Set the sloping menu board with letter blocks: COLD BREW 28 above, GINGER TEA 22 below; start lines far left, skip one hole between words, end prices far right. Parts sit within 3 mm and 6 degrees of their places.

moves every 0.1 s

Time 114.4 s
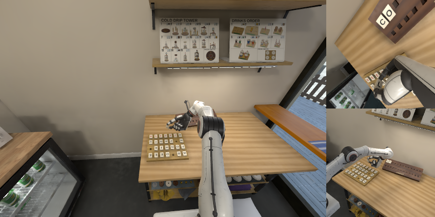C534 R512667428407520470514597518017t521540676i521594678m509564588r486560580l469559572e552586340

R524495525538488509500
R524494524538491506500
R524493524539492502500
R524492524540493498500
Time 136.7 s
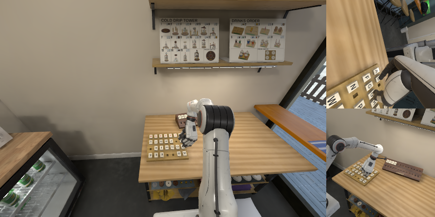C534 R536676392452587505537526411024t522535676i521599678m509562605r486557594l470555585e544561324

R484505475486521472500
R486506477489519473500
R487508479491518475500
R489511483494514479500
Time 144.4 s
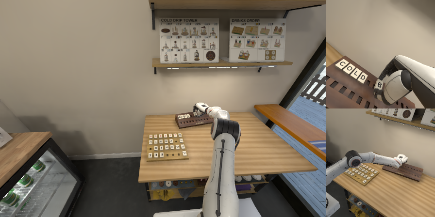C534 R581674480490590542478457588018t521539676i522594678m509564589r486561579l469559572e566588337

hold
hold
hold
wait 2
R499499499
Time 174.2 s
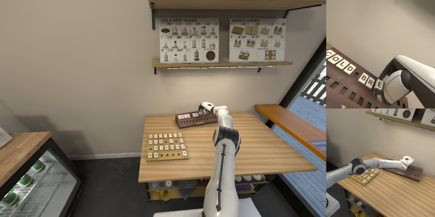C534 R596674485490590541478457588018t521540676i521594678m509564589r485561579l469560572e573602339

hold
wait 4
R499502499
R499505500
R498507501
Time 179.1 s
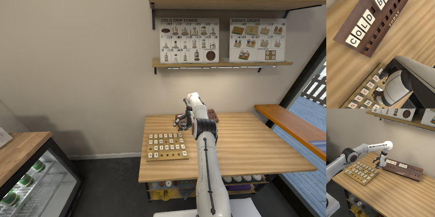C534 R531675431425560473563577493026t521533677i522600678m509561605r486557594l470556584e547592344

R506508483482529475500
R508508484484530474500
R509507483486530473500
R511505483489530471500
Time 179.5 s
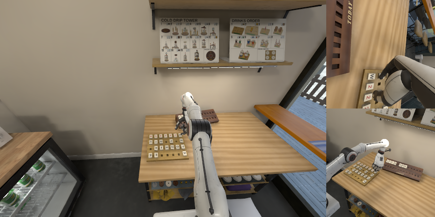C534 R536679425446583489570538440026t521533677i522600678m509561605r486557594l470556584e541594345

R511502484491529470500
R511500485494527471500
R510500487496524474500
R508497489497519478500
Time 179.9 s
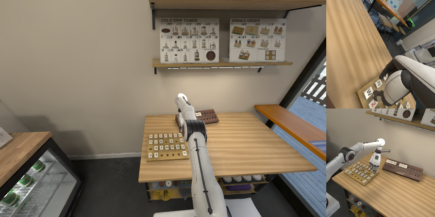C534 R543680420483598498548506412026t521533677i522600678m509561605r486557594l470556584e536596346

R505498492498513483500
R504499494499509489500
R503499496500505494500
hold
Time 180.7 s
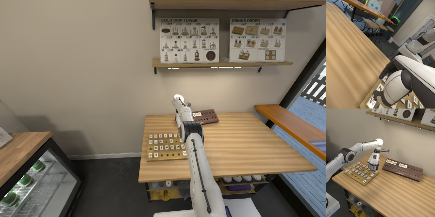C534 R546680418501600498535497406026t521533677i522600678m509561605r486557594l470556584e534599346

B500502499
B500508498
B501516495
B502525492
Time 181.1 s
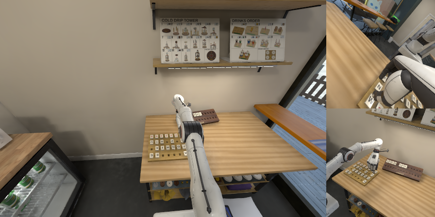C534 R545679418501600498535498406026t521533677i522600678m509561605r486557594l470556584e533599346

B502534490
B502541488
B502547485
B503554483
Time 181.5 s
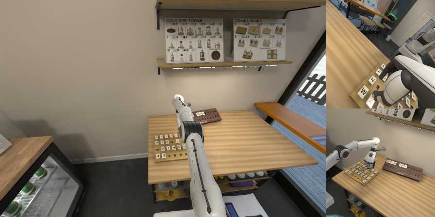C534 R545680418501600498535498406026t521533677i522600678m509561605r486557594l470556584e535599346

B504559482
B504563480
B504566479
B504567479
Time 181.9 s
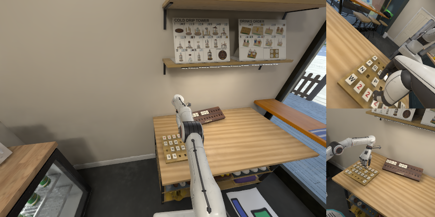C534 R546679418501600498535498406026t521533677i522600678m509561605r486557594l470556584e537599346

B505568479
B505570478
B504568479
B504567479
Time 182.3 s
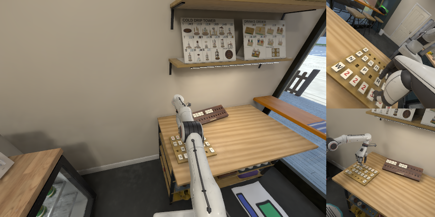C534 R546679418501600498535497406026t521533677i522600678m509561605r486557594l470556584e537599346

B504563480
B504559482
B503552484
B503546485
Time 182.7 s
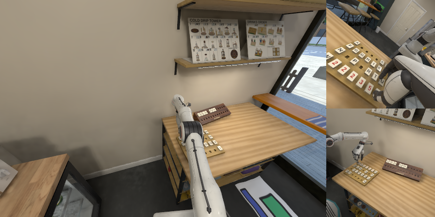C534 R546679418501600498535497406026t521533677i522600678m509561605r486557594l470556584e534599346

B502539488
B502532490
B501525492
B501516495
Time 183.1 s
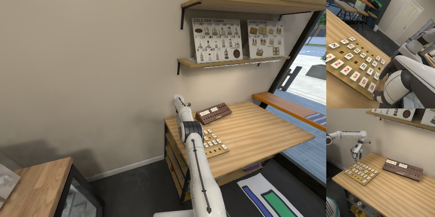C534 R546679417501600498535497406026t521533677i522600678m509561605r486557594l470556584e535598346

B500507498
hold
hold
hold
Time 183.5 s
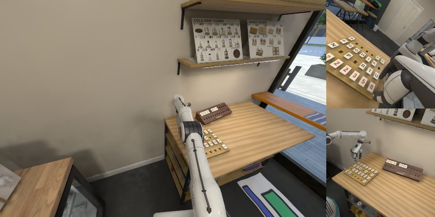C534 R546679418501600498535498406026t521533677i522600678m509561605r486557594l470556584e533599346

hold
R503502500t501501500i500498500
R506506501500501500500
R507512501
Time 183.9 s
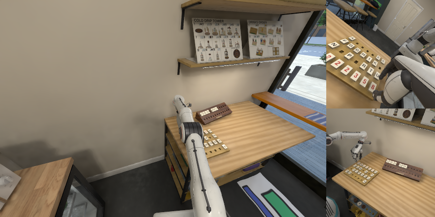C534 R547682418501600497534497406025t521534677i522599678m509561605r486557594l470556584e534600347

R507515501
R504514500
R502513499
R500512499
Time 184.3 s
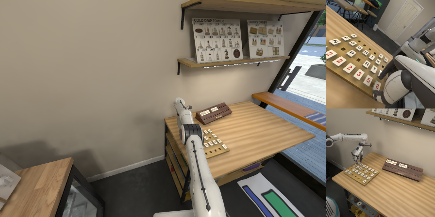C534 R548687418501600497534497406025t522534677i522599678m509561605r486557594l470556584e535605348

R500512499
R500509499
R501506499
R501503499
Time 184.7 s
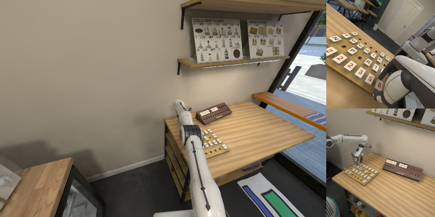C534 R548692418501600497534497406025t522534677i522598678m509561605r486557594l470556584e535607348

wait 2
Rt500501500i500495500
Ri500489500
Rt500505499i500497499
Rt500510498i501494498m500500497r500501497l501500498
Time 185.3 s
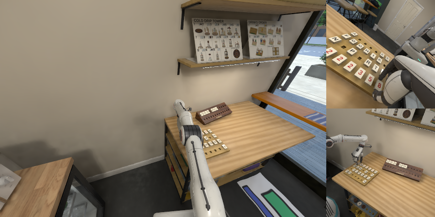C534 R549691418501600497534497406024t521533677i521596679m509561605r486557594l470556584e535607348

Rt501515497i502492497m500500495r500500496l501501496
R500502499i501492498r500500496
R500501499m500500495r500500496l501501496
R500499498m500500496r500500496l501501497
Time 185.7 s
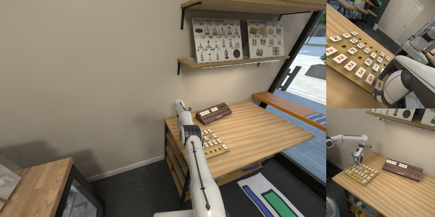C534 R548692419501600498534497406021t522535677i522593677m509562600r486557589l470557580e535607348

R501495498m500500496r500501496l500501497
R501490498m500500496r500501496l500501497
R500484499500499502500t501513497i501491498m500500496r499501496l500501497
R499480499500497505500t500511498i501490498m500500496r499501496l500501497
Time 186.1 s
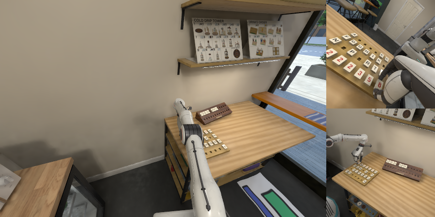C534 R548689418501600498534498406017t522539676i522593677m509562595r486558584l470558576e535604348

R498482500499491511500m500501496l500501497
R496491501498484519500r500502498
R493498502498479526500m500502498r500502498
R491500503500475530500
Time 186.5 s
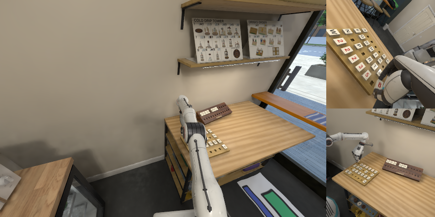C534 R546684419479598493550505413018t521539676i522593677m509563590r486559581l469559573e539601347

R491499503502474531500
R489498503504474532500
R489497504507475532500
R489495505509475531500
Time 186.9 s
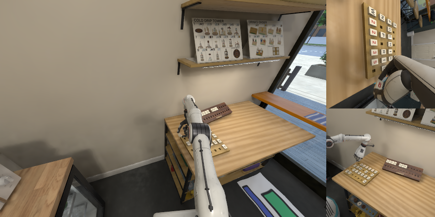C534 R539683420441578479570537439018t521539676i522593677m509564589r486560580l469559572e545602347

R489494505512475531500
R489493506515476531500
R490491507518477530500
R490490508521478529500
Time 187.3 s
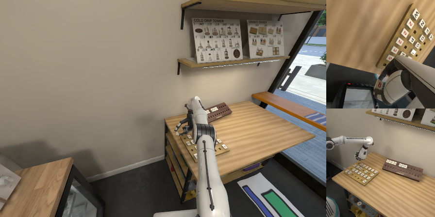C534 R532678421420546461556581481018t521539676i522593677m509564589r486560580l469559572e550604346

R491490508524478528500
R492488509527480526500
R493487510530482525500
R495487511532484523500
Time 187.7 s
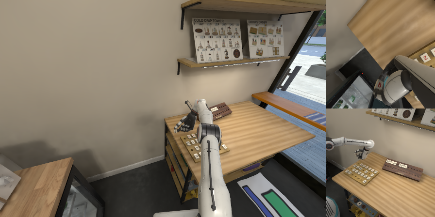C534 R528673424420530449522595522018t521539676i522593677m509564589r486560580l469559572e555601345

R496487512534486520500
R498486513537489517500
R500486514539491513500
R502488514539494509500
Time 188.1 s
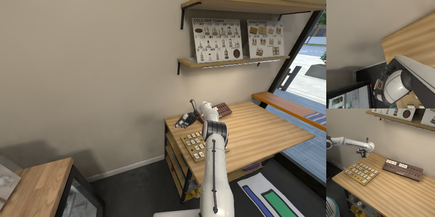C534 R527668430423537447482566573018t521539676i522593677m509564589r486560580l469559572e559594342

R504488515539496505500
R507489515539499501500
R510490515539502497500
R512492515537504494500
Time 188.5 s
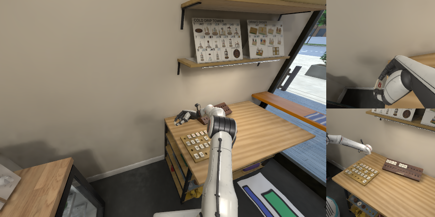C534 R530665438425559472475514596018t521539676i522593677m509564589r486560580l469559572e561582335

R514493514535506489500
R517495514532508485500
R520496512529509481500
R522499510524510478500
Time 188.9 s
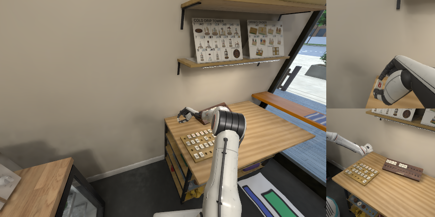C534 R538664448439578512481471594018t521539676i522593677m509564589r486560580l469559572e560570328

R524501508520511476500t502510498i501489497r499502499
R524503505515511475500
R523504502510510476500
R519505499505508480500
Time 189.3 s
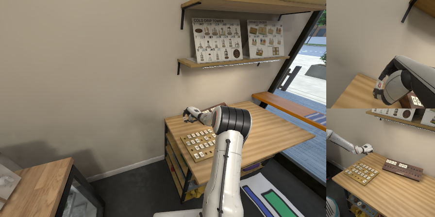C534 R549665452469587538481455587018t522539677i521593677m509564589r485561579l469559572e556561321

R513505498502505485500
R507505498500503490500
R503503498500502495500
R501501498
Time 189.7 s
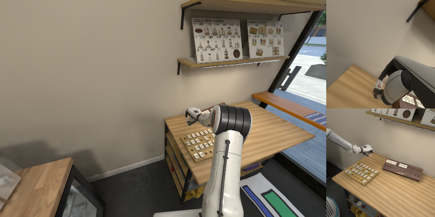C534 R556668452489590542478456587018t522539677i521593677m509564589r485561579l469559572e554559320

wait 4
R500499499
hold
Rt500510498
hold
hold
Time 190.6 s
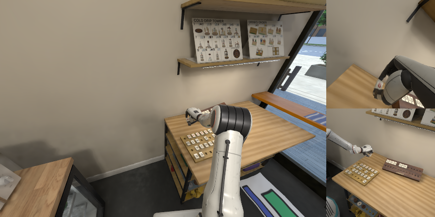C534 R556668452490590542478457587018t522539677i521593677m509564589r485561579l469559572e554559320

B500498500
B500493502
R501499499 B500487504
B499479505
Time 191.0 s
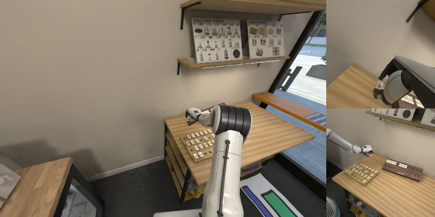C534 R556668452490590542478457587018t522539677i521593677m509564589r485561579l469559572e554559320

B499472506
B499465509
B499459511
B499453512
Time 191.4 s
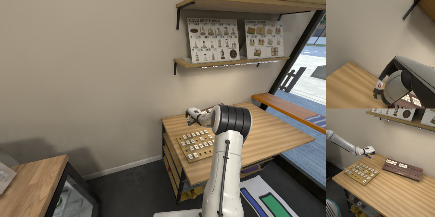C534 R556668452490590542478457587018t522539677i521593677m509564589r485561579l469559572e554559320

B499448513
B499444514
B498440515
B498434516
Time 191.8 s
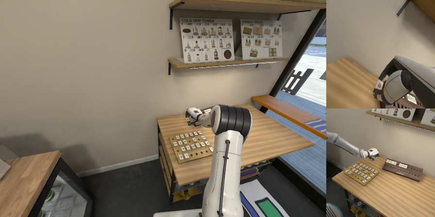C534 R557668452490590542478457587018t522539677i521593677m509564589r485561579l469559572e558559320

B499433516
B499431517
B499429518
B498429518
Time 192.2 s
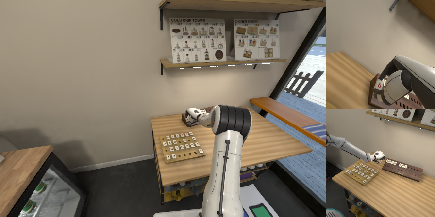C534 R556668452490590542478457587018t522539677i521593677m509564589r485561579l469559572e554559320

B498430518
B499431518
Rt499510497i502489497 B499431517
B499434516
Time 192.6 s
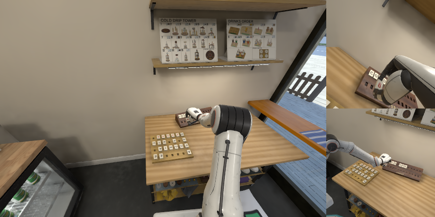C534 R556668452490590542478457587018t521538677i521593677m509564589r485561579l469559572e554559320

B499437516
B499441515
B499446514
B499450512
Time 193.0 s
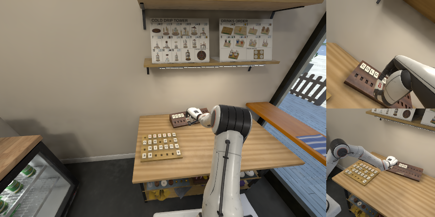C534 R556668452489590542478456587019t520538676i522592677m509564589r485561579l469559572e553559320

Rt502510498 B499456511
B499462510
B499469508
B499475506
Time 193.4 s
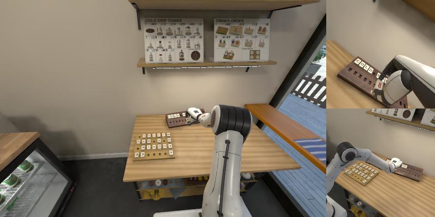C534 R556668452489590542478457587019t521538676i522592677m509564589r485561579l469559572e553559320

B499482504
B499489503
B500495501
B505493500
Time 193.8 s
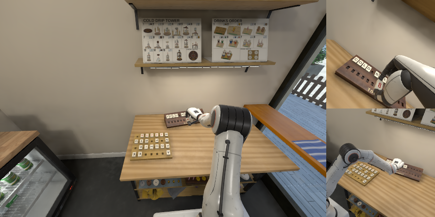C534 R556668452489590542478456587019t521538676i522592677m509564589r485561579l469559572e553559320

B511485500
B518474500
B525465499
B530458499
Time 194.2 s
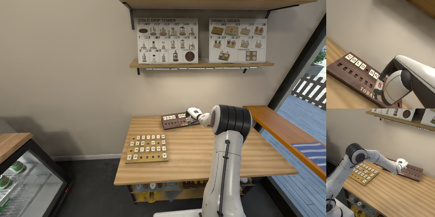C534 R556668452490590542478456587019t521538676i522592677m509564589r485561579l469559572e556559322

B533453500
B536449500
B536448499
B534451499
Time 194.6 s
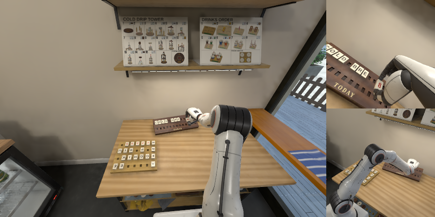C534 R556668452490590542478457587019t521538676i522592677m509564589r485561579l469559572e553559319

B532455499
B528461500
B522468500
B516477500
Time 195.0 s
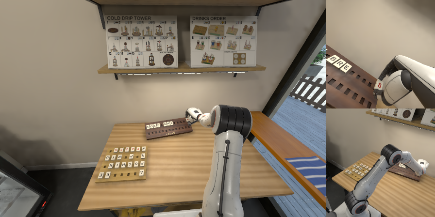C534 R556669452489590542478457587019t521538676i522592677m509564589r485561579l469559572e553559319

B509488499
hold
hold
hold
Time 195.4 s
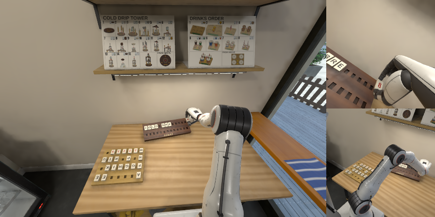C534 R556668452489590542478457587019t521538676i522592677m509564589r485561579l469559572e554559319

hold
hold
hold
hold
R497501500
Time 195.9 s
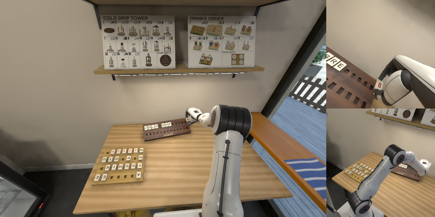C534 R556668452490590542478457587019t521538676i522592677m509564589r485561579l469559572e554559320

R495505501
R493509502
R494510503500501500500
R496511504
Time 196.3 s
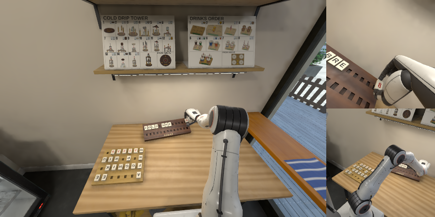C534 R554672453490590542478457587019t521538676i522592677m509564589r485561579l469559572e553561322

R498512505
R499511505t502510498
R499508503
R499505502
